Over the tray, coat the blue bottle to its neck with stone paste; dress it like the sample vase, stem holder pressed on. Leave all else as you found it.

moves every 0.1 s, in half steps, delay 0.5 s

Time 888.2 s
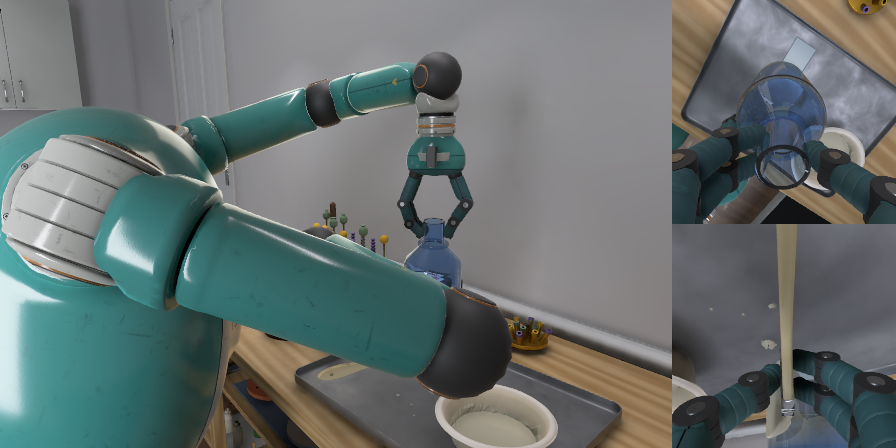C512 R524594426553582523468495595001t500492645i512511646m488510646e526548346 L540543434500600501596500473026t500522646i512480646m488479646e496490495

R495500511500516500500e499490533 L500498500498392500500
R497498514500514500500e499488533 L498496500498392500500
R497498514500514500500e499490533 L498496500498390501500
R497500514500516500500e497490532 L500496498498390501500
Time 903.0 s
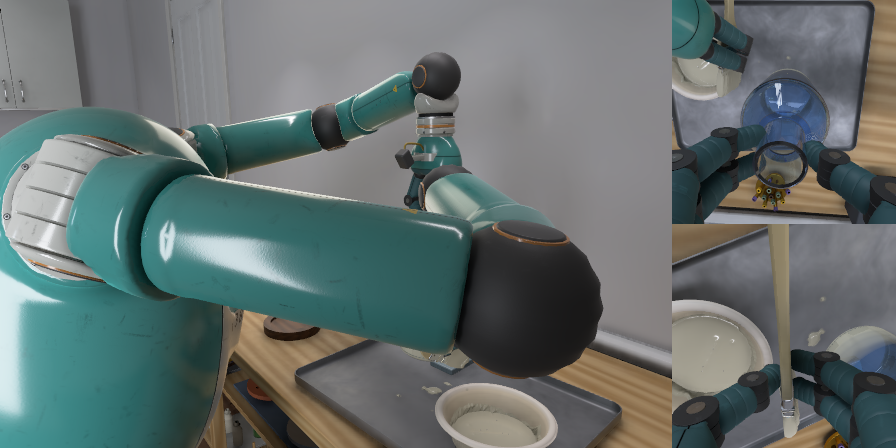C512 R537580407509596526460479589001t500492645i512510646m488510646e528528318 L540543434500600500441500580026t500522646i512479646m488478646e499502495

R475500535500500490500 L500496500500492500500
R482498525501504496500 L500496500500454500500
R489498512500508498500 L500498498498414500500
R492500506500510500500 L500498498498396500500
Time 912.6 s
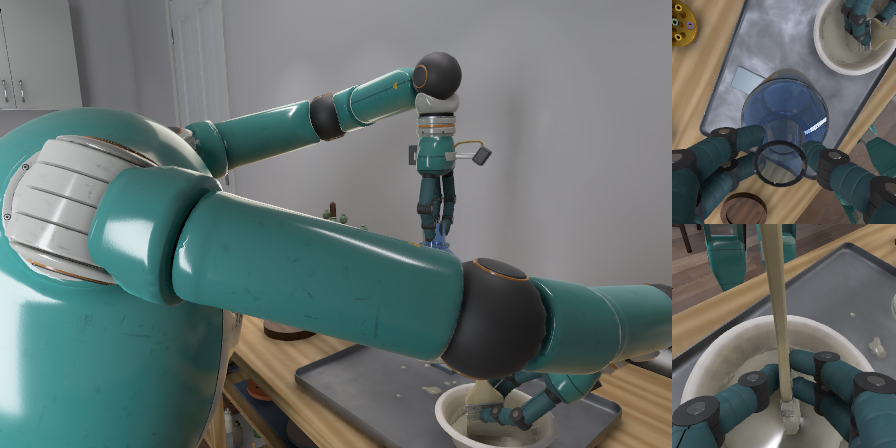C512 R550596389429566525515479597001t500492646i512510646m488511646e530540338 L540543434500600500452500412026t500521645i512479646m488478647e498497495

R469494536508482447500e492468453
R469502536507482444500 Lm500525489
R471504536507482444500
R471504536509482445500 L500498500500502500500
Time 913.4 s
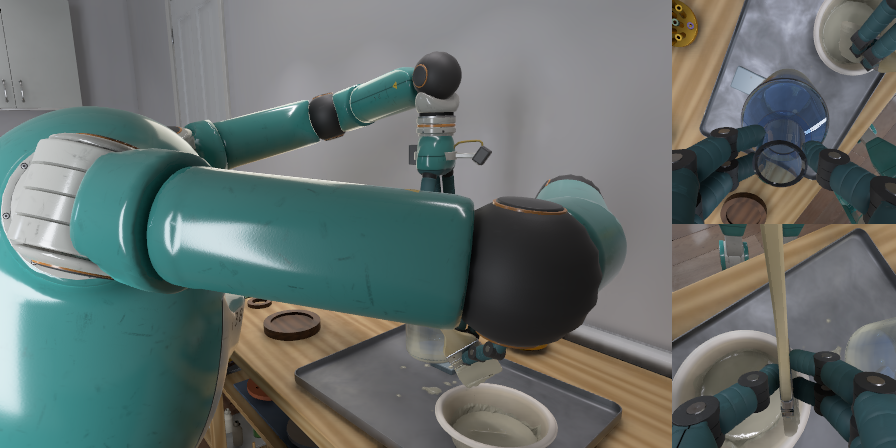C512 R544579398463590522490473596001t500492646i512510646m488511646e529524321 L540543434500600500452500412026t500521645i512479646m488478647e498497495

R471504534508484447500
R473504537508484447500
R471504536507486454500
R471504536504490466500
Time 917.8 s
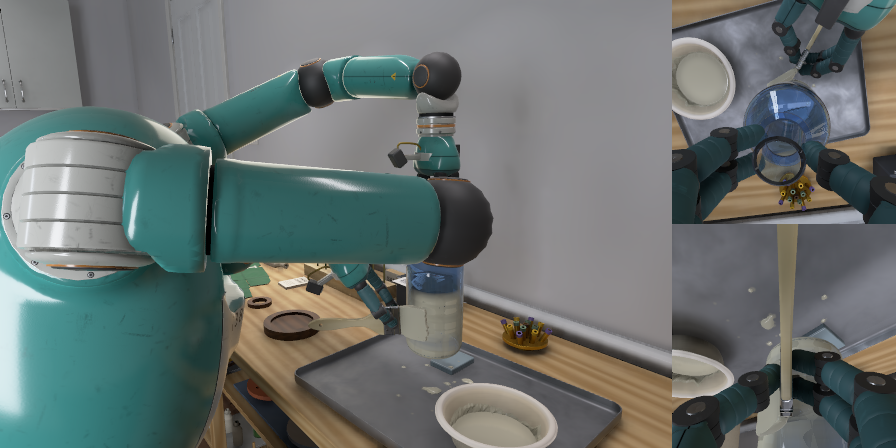C512 R521581432556583503501496600001t500492646i512511646m488510646e529526368 L540543434500600500462500592026t500521645i512478646m488478646e493480493

R530466415506498546500e518452354 L500498500500506500500
R537456412505496559500 L500496500500538500500
R538454414504496561500 L500496500500574500500
R540468425506496561500 L500498500500592500500
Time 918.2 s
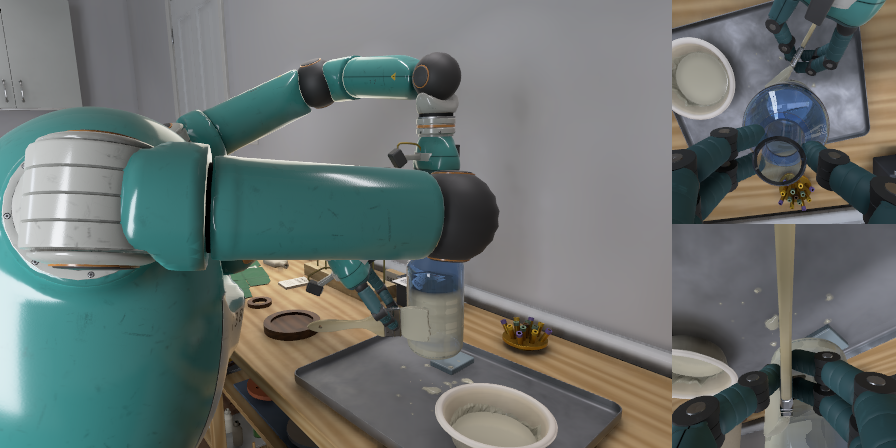C512 R522581429554584504500495600001t500492646i512511646m488510646e530524366 L540543434500600500462500592026t500521645i512478646m488478646e493480493

R539486437508496561500 L500498500500594500500
R537514455510496562500 L500498500500594500500
R538538470511494560500 L500498500500596500500
R542548479511496558500 L500496500500596500500e504508499
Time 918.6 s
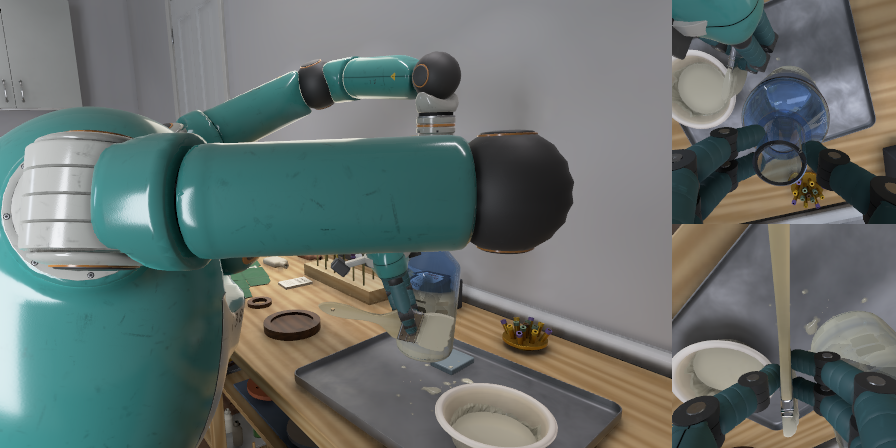C512 R528573411522597508501491600001t500492645i512511646m488510646e533514338 L540543434500600500480500598026t500521645i512479646m488478646e493481493

R546544480513498558500 L500496502500594500500
R550524473512500554500 L500496502500588500500
R554504463509502547500 L500498500500582500500
R547510466508502537500 L500496498500584498500
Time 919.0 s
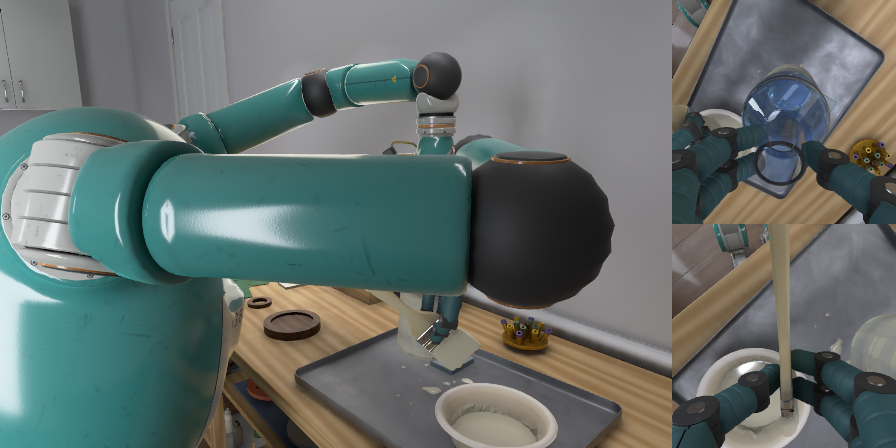C512 R535573399478596515504485599001t500492645i512511646m488510646e529517319 L540543434499600500548501588026t500521645i512479646m488478646e494485494

R531534474504502526500 L498498500500590498500
R516554485501502515500 L498498500500570500500
R507560496 L500496500500532500500
R502560499 L500496500
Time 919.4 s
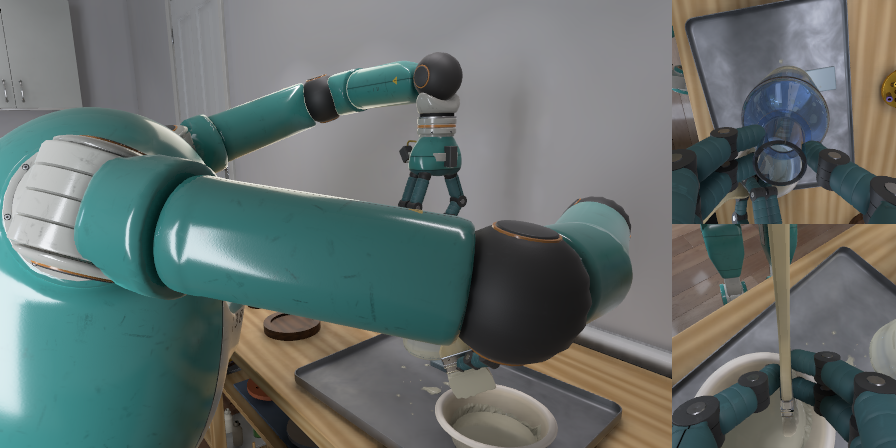C512 R544580394441577522510480597001t500492645i512511646m488510646e530529324 L540543434499600500592501539026t500521645i512479646m488478646e495487494

R500552500
R500536500
hold
R500504500
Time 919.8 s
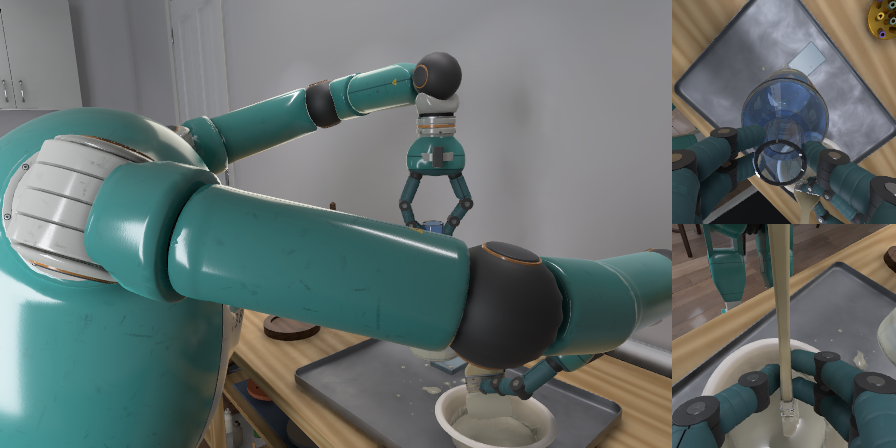C512 R550587389429565526516479596001t500492645i512511646m488510646e530535334 L540543434500600500599500486026t500521645i512479646m488478646e496490495

hold
L500498500
hold
hold
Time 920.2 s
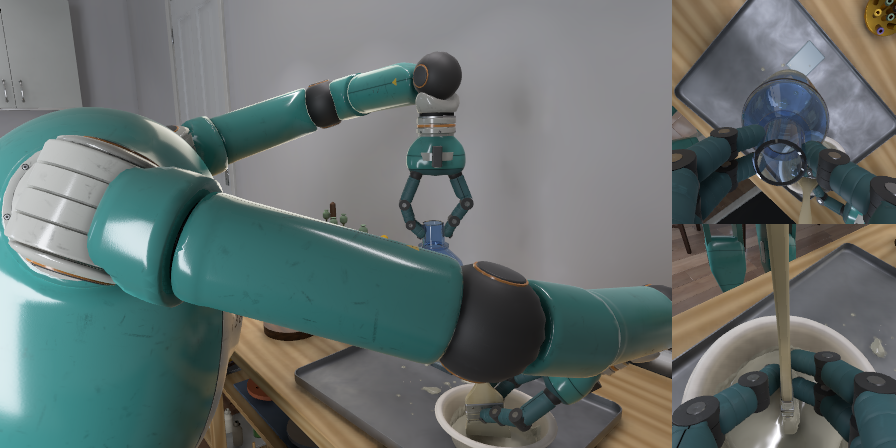C512 R550596389429565526515479597001t500492645i512511646m488510646e529540338 L540543434500600500599500485026t500521645i512479646m488478646e496490495

hold
hold
hold
hold
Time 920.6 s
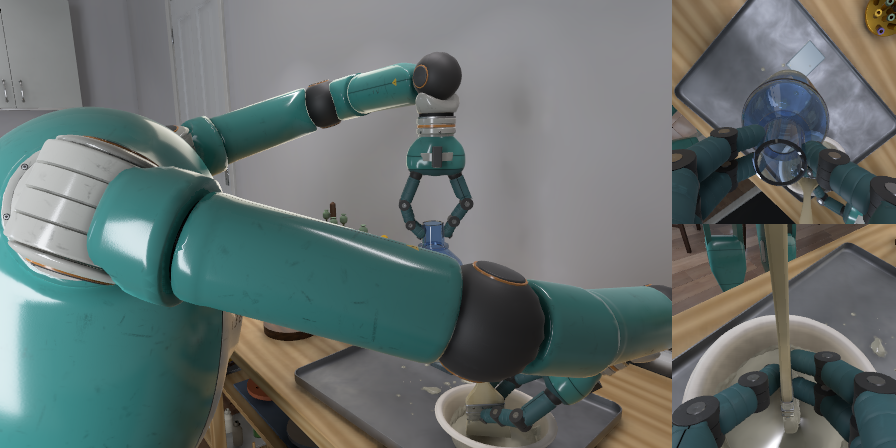C512 R550596389429565526515479597001t500492645i512511646m488511646e529540338 L540543434500600500599500485026t500521645i512479646m488478646e496490495

hold
hold
R500478502e504482491
R500448502
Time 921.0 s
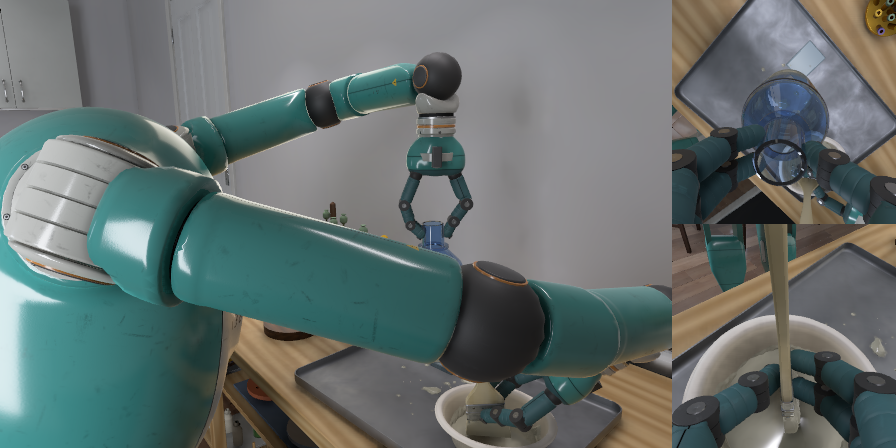C512 R550596389429565526515479597001t500492645i512511646m488511646e529540338 L540543434500600500599500485026t500521645i512479646m488478646e496490495

R497418503501500494500
R492412506501498488500
R484436517502492472500
R475472529507484454500
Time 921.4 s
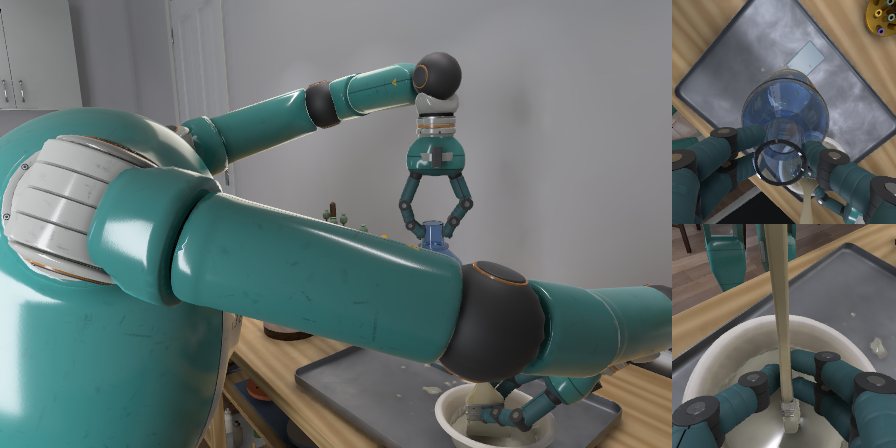C512 R550596389429565525515479597001t500492645i512511646m488511646e529540338 L540543434500600500599500485026t500521645i512479646m488478646e496490495

R471494534506482446500e492470453
R471500536509482445500e493470459
R469502536509482445500
R467506535508484447500
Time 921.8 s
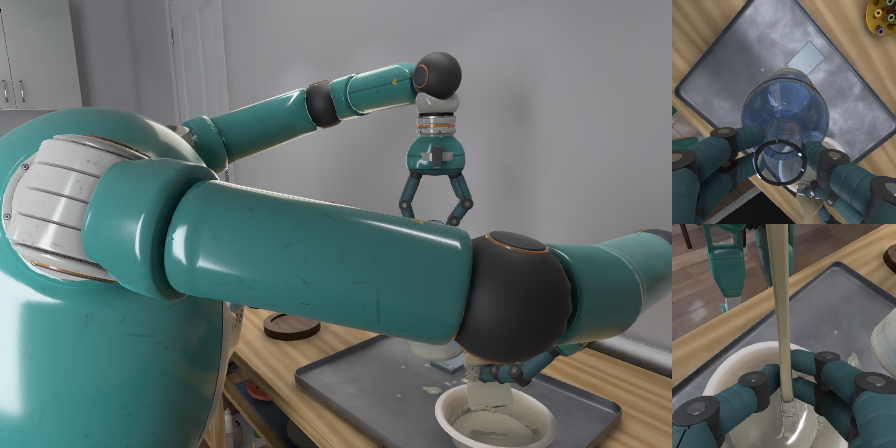C512 R549580391434570525513478597001t500492645i512511646m488511646e530532331 L540543434500600500599500485026t500521645i512479646m488478646e496490495

R469502536507484444500
R469504536507482444500
R469506536507482444500
R471506534509482445500
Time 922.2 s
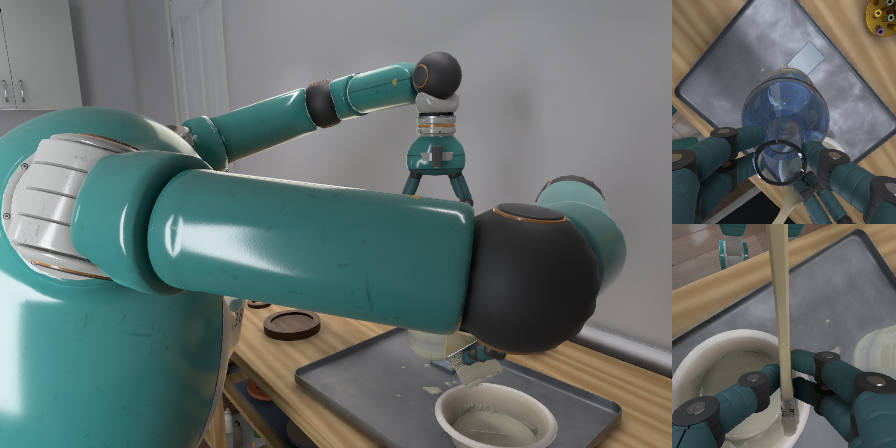C512 R544579398463590522489472595001t500492645i512511646m488511646e529525321 L540543434500600500599500485026t500521645i512479646m488478646e496490495

R471506534509482445500
R471506534506484446500
R471504536506486456500
R472502539504490466500
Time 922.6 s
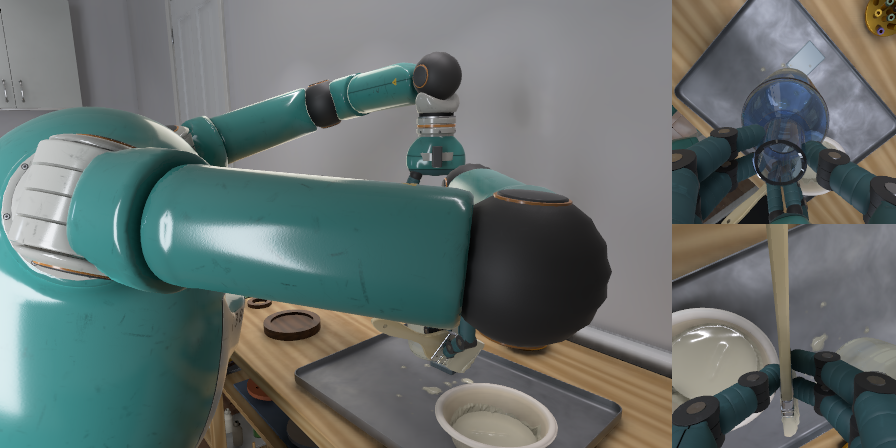C512 R538580406499597525466476591001t500492645i512511646m488511646e528523318 L540543434500600500599500485026t500521645i512479646m488478646e496490495

R475502537501496478500
R475500535501500488500 L500498500500494500500
R479498528501510496500 L500496500500460500500
R483498521500522500500 L499496498500424500500
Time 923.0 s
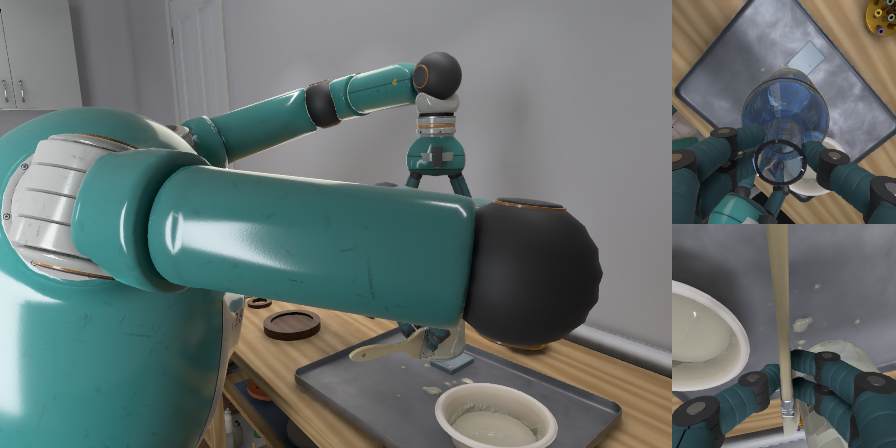C512 R532581414533589532447489584001t500492645i512511646m488511646e529524321 L540543434500600500599500485026t500521645i512479646m488478646e496490495

R486500517500526500500 L499496498500408500500e495480497
R488500518500526500500 L500498500500404500500
R488500518500526500500 L500496500499404498500
R488500518500528500500 L500496498499404498500
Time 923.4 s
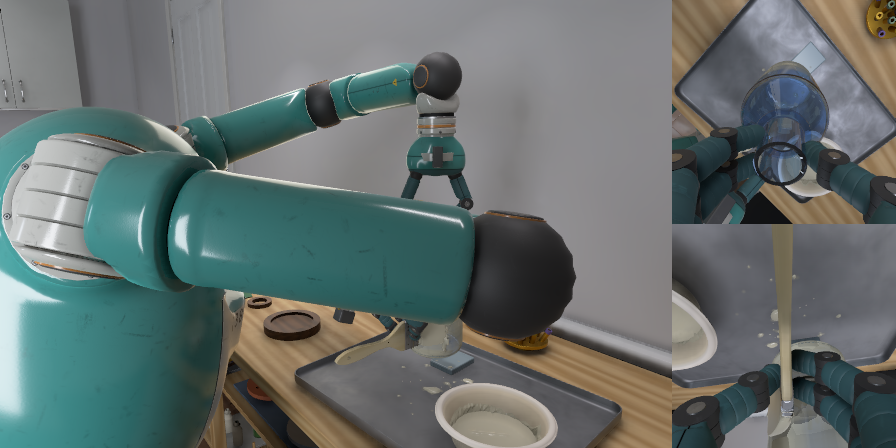C512 R527581421544583534444496583001t500492645i512511646m488510646e531528332 L540543434500600501600500490026t500521645i512479646m488478646e496490495

R490500518500528500500e497492559 L500496500500404500500
R491500521498526500500e499474559 L500498500500404502500
R491498521498526500500e497470559 L500496498498404500500
R491498521500526500500e494472554 L499498498498404500500
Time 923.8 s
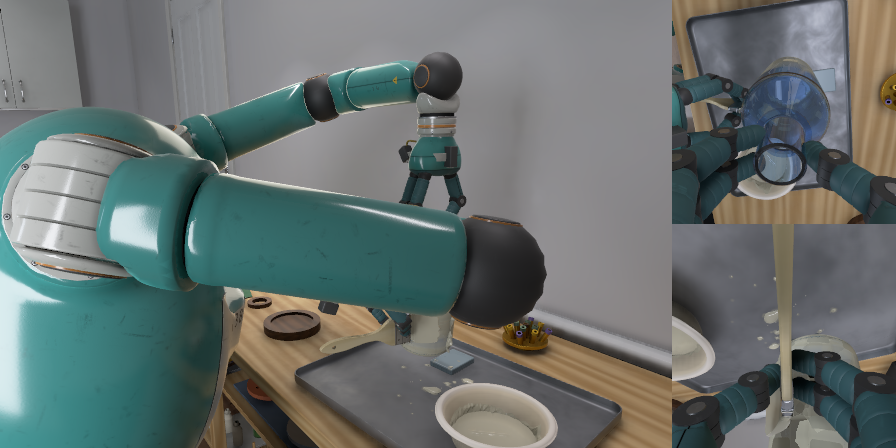C512 R525581425550583525461495592001t500492645i512511646m488510646e532532344 L540543434499600501584500555026t500521645i512479646m488478646e495487494

R493500521500526500500e492470552 L499498498498402500500
R495500519500524500500e491472547 L499496498498410500500
R497500512500514500500e495482530 L498498500498444501500
L500496500498478501500
